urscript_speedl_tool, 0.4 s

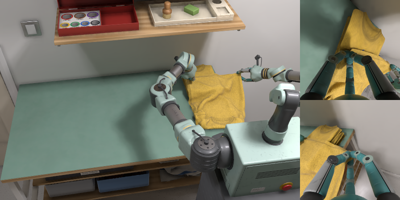R 532 1138 1385, -66 47 59, 69 69 22, 0, tips 0 -4 148, 5 4 148, -10 7 148. L 234 1124 1330, 21 85 49, 33 -53 78, 0, tips 0 3 148, 6 -4 149, -5 -4 147. Base. Camera 1993, 1 70 71, 100 -1 0

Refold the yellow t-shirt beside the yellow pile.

speedl(in_tool([0.005, -0.018, 0.014, 0.00, 0.00, 0.00]), a=5) # right
rq_move(185) # right
set_thumb([0.000, 0.000, 0.000]) # right
set_index([0.000, 0.000, 0.000]) # right
set_middle([0.000, 0.000, 0.000]) # right
speedl(in_tool([0.030, 0.006, -0.013, -0.06, 0.00, 0.03]), a=5) # left
rq_move(176) # left
set_thumb([0.000, 0.000, 0.000]) # left
set_index([0.000, 0.000, 0.000]) # left
set_middle([0.000, 0.000, 0.000]) # left
set_base([0.000, 0.000, 0.000])
